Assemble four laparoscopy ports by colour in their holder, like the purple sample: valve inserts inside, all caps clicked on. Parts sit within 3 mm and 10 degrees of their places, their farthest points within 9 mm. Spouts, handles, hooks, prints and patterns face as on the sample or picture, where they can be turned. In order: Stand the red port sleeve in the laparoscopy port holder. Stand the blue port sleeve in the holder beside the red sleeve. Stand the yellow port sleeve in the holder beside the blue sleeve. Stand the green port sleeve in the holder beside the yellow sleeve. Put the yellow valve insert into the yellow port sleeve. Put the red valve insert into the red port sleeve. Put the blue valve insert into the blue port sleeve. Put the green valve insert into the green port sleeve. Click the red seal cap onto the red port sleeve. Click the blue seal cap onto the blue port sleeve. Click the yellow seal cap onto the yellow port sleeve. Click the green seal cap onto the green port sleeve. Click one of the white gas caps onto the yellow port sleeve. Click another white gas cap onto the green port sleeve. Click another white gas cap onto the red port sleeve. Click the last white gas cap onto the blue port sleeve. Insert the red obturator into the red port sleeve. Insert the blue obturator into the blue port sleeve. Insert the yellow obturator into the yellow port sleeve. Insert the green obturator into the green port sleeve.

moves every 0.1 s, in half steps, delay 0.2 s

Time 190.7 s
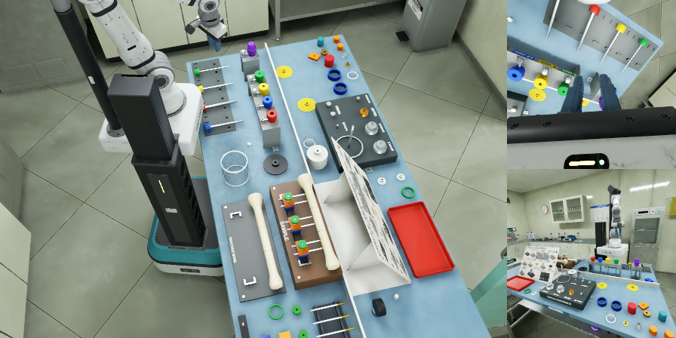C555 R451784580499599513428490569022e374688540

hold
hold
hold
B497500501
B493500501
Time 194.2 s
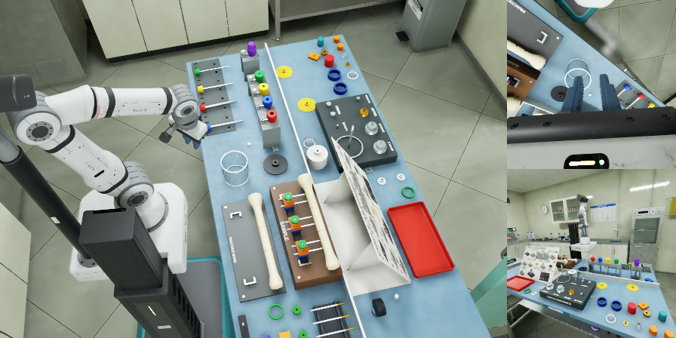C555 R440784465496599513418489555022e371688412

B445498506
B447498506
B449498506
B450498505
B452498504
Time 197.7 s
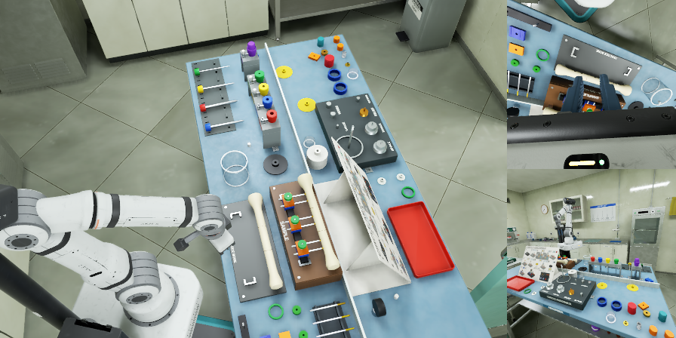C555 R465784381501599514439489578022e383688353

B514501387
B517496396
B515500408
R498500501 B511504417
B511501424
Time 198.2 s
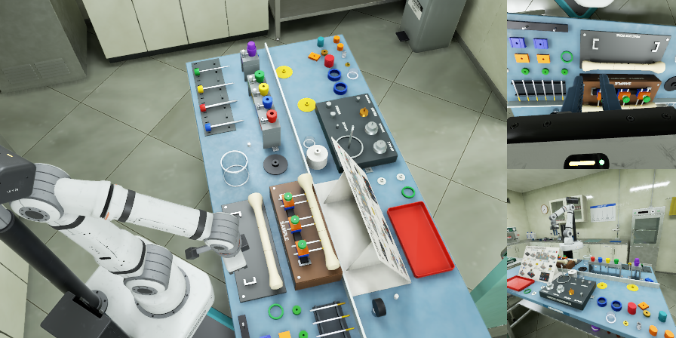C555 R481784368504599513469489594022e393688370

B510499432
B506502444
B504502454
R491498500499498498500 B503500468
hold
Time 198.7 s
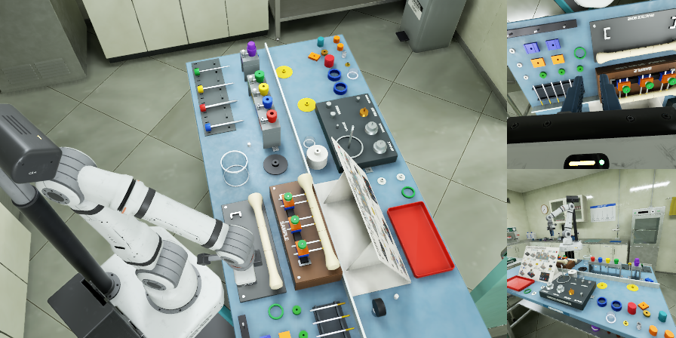C555 R483784360507599512486489598022e398688377

hold
R494498501500500500500
hold
hold
hold
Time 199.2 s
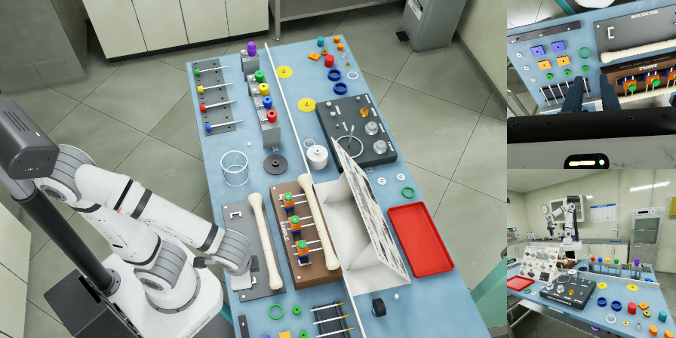C555 R483784358508599512489489599022e399688377

hold
hold
hold
hold
R513506498502494499497 B500500500
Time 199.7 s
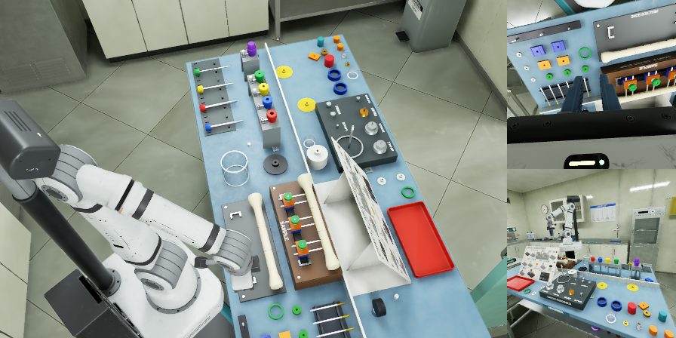C555 R484784358508599512489489599022e399688377

R530512496501486497500
R555522495503478496500
R572528493504470496500
R585534491506464495500
R589538491505462493500
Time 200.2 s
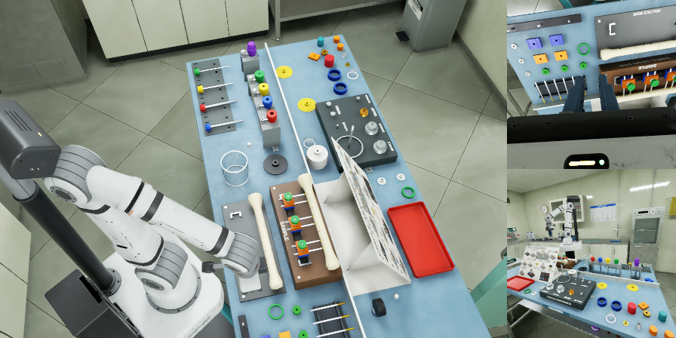C555 R491787357508599514478488597019e412685373

R590540493506460490500
R589540496506460490500
R589540496505460493500
R590540497505460493500
R590540497507462492500
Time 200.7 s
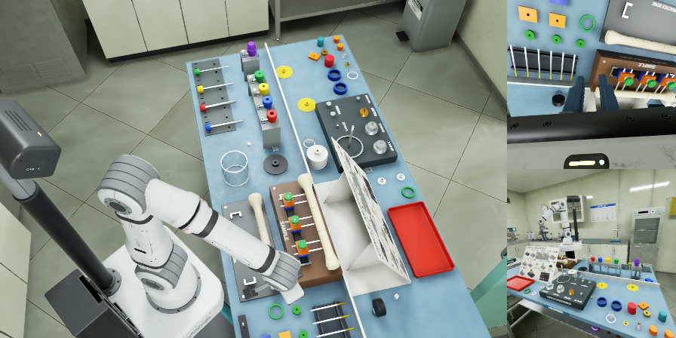C555 R512796355508597521449486585019e436684365

R589542498507462492500
R589542498505462493500
R589544503505460493500
R588544505504460491500
R588546505506460490500
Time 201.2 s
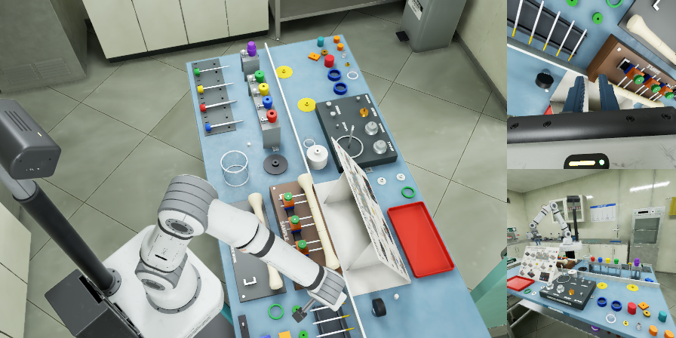C555 R537808355504596529420486558019e469694356

R586546506507462492500
R587550508505462493500
R586552511505462493500
R586552515507460492500
R585554518507462492500
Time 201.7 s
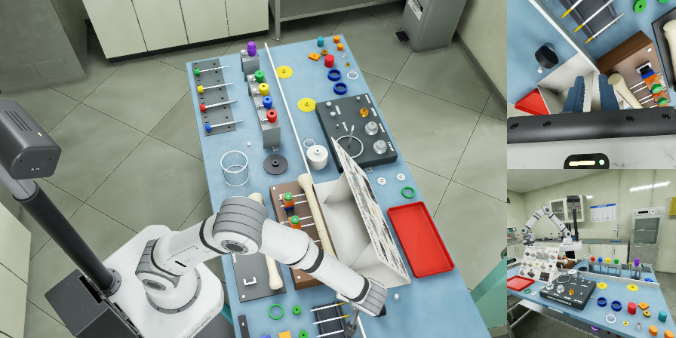C555 R557818356499594534405489529019e488706353

R584556521505462493500
R585560527505462493500
R583564532507460492500
R582568539507462492500
R575572543504464491500
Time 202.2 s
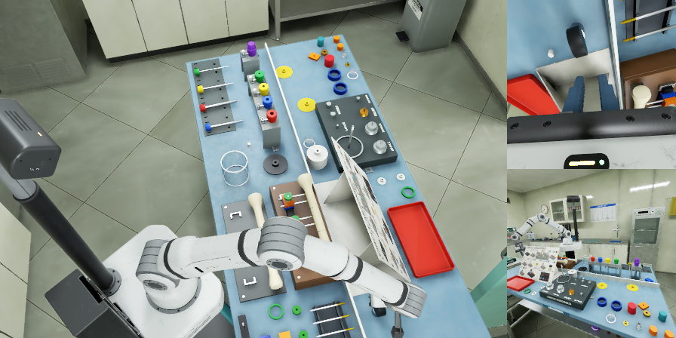C555 R579832361492592537400493493019e509727353

R560572539504472494500
R542568530504480496500
R524554517503490496500
R511536508501496497500
R504516503
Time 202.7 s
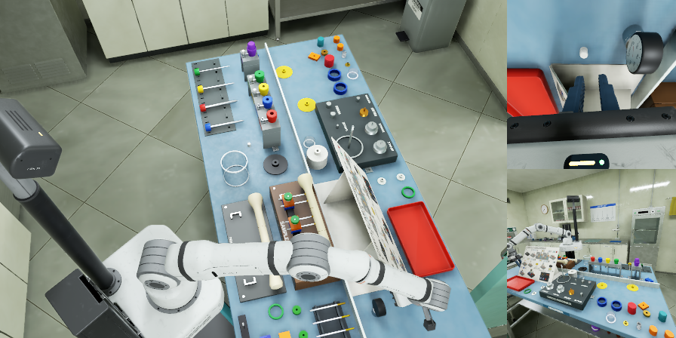C555 R597852371485591538407500464019e524759358

hold
hold
hold
hold
R498510496
R500522496
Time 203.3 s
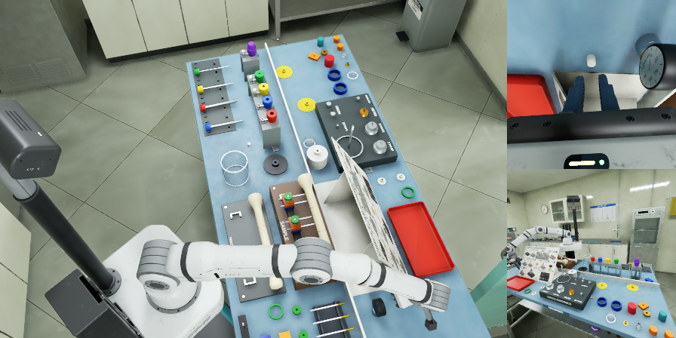C555 R598855372486591538407500464019e524761358

R500534496
R501538497
R499530498
R500518500
R500508500
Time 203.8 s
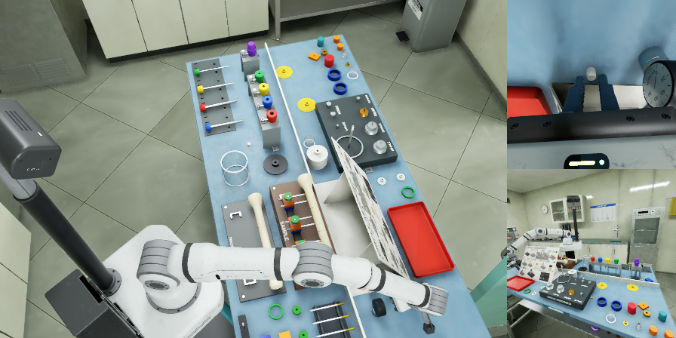C555 R598863371485591538407500464019e525766357

hold
hold
R500500500500500500481
hold
R500502500
hold
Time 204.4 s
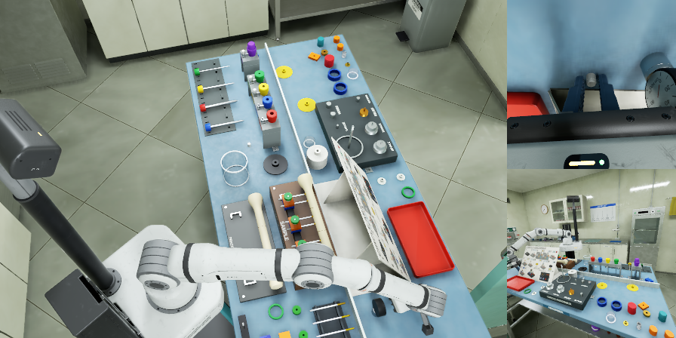C555 R598864371486591538407500464019e525767357

hold
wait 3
R500484500
R497462499
R491430496500504500500
R477410489500508500500
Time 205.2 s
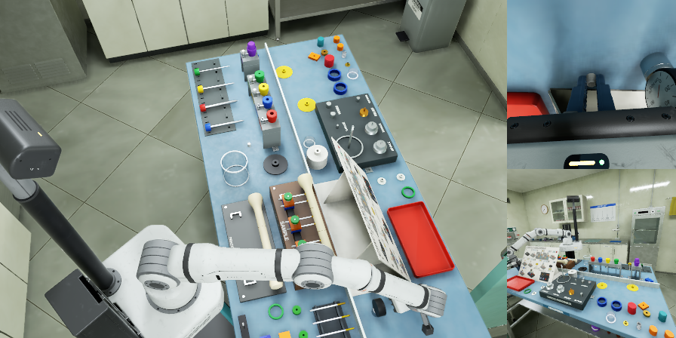C555 R598864371485591538407500464012e525767357

R456406479500514500500
R434416470500520500500
R420428469500528500500
R411436473501532502500
R403442490499534503500
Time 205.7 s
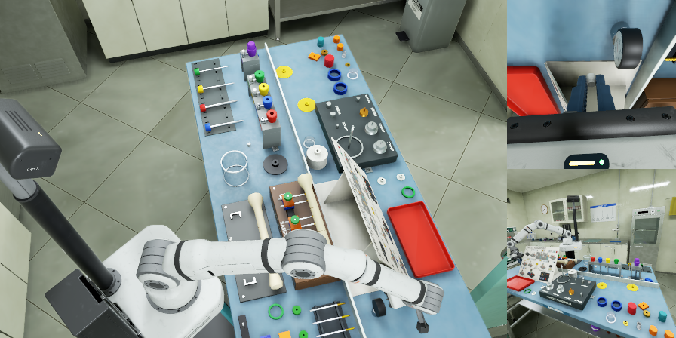C555 R590844367490591539404501473012e517742355

R401446507499536503500
R402448528501536502500
R408454544501536502500
R414460561500536500500
R420466573498534501500
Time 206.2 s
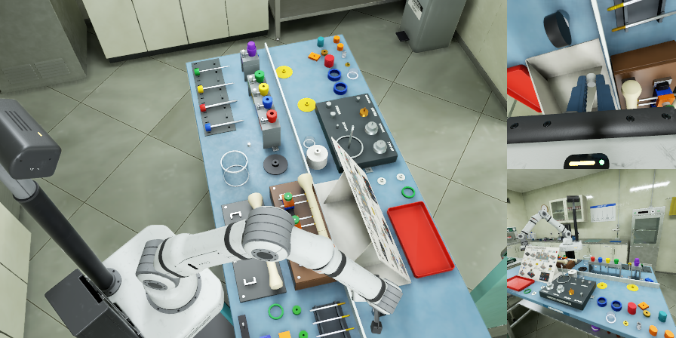C555 R566829366502591541400501504012e497713355

R427470583501532502500
R433474589501532502500
R439480593501530502500
R442482598500528500500
R447484600500526500500
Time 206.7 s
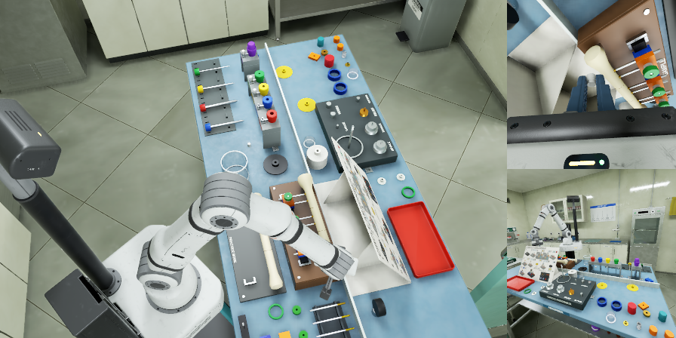C555 R546820385514591538406500534012e477697366

R450486601500526500500
R453488604501524502500
R456488605502524499500
R461490600502522499500
R464492594500520500500
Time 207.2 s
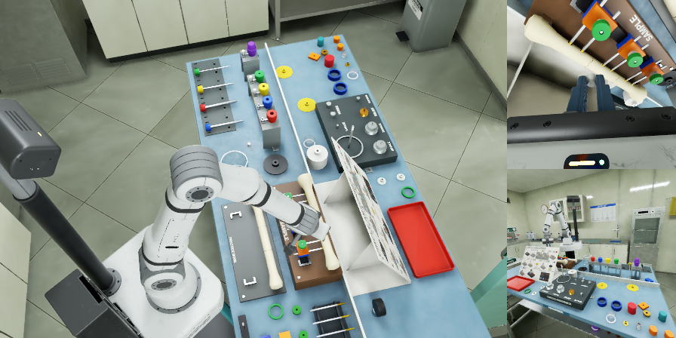C555 R531816414523591533418500557012e461690379

R472494583501516502500
R477496574503514501500
R480496563503512501500
R481496556500512500500
R482496554500512500500
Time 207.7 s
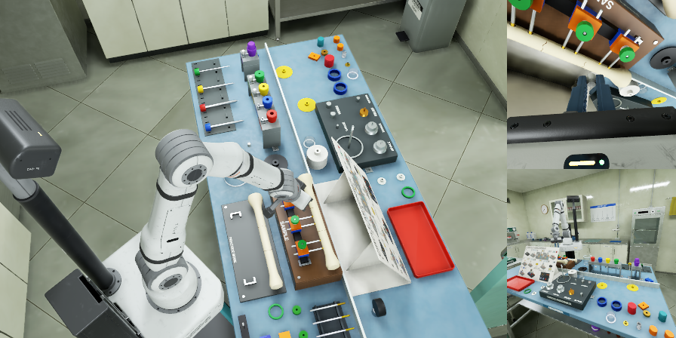C555 R523815436529591530428500569012e457690388

R483498555500512500500
R483498555501510502500
R482498558503510501500
R480498563502512499500
R478500572500514500500
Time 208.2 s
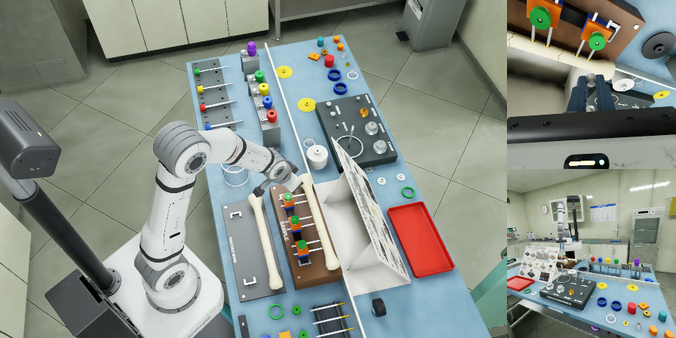C555 R519815448531591527434500575012e455691393

R475500589500516500500
R472500601500518500500
R471500608500518500500
R469500609503520501500
R469502609503520501500
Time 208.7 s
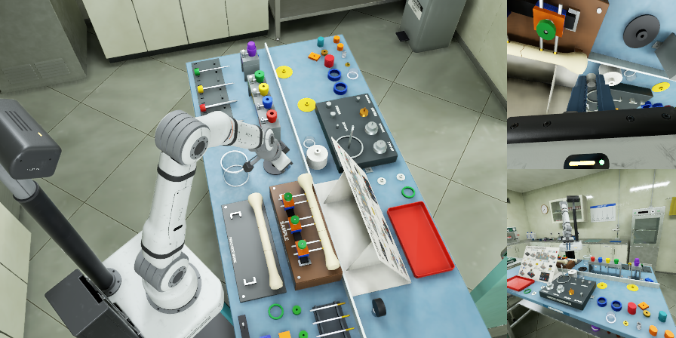C555 R513814469534591523444501583012e454694404

R470502611500518500500
R470500611500518500500
R470500611502518499500
R470500611502520499500
R470502611500520500500
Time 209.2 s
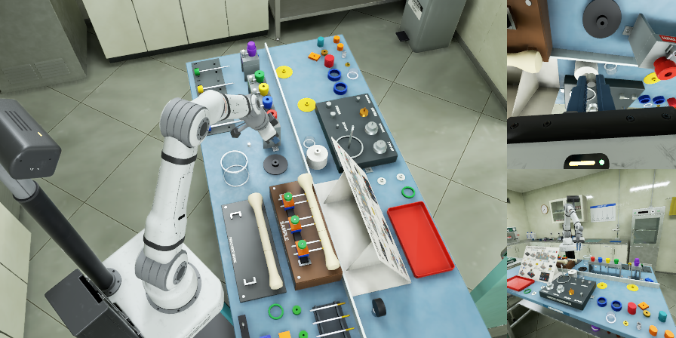C555 R506814497537591516459500591012e452703422

R470506611500518500500
R472516606502516499500
R476534586502514499500
R482548563502510499500
R492546533
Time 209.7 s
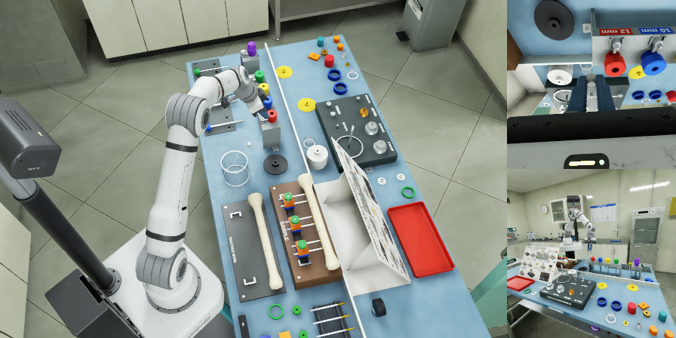C555 R497816528540591510476500597012e450723445

R497534513503502501500
R498516501
hold
hold
hold
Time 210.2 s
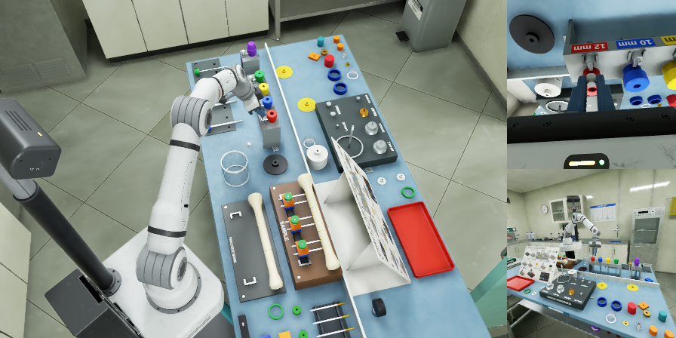C555 R495825534540591509480499598012e450730450

hold
R500508500
R499514498
R499516498
R500512500
R500510500
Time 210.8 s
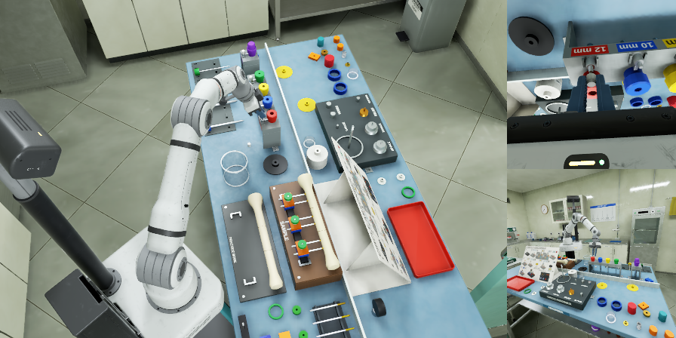C555 R495827534540591509480499598012e450730450

R500508500
R500508500
R500510500
R502512499
R502514499
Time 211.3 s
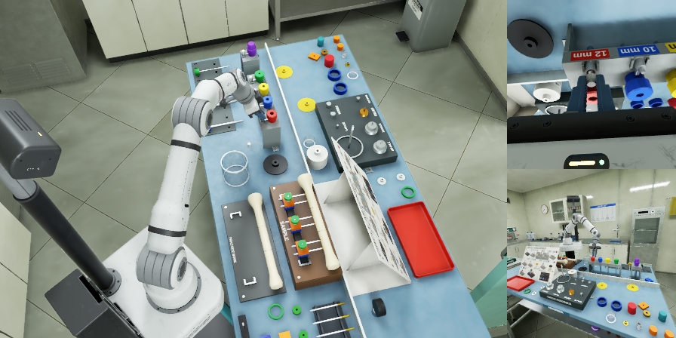C555 R495830534540591509480499598012e450732451

R502512499
R502514499
R502514499
R502512499498500501500
R502506499
R499498498
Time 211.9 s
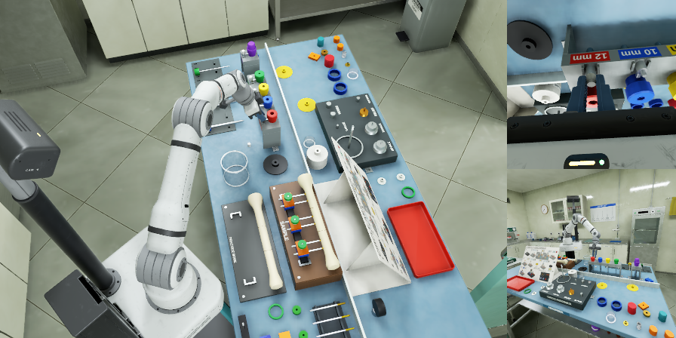C555 R496831534541591510480499598012e450733451

R499490498
R499484498
hold
R500494500
hold
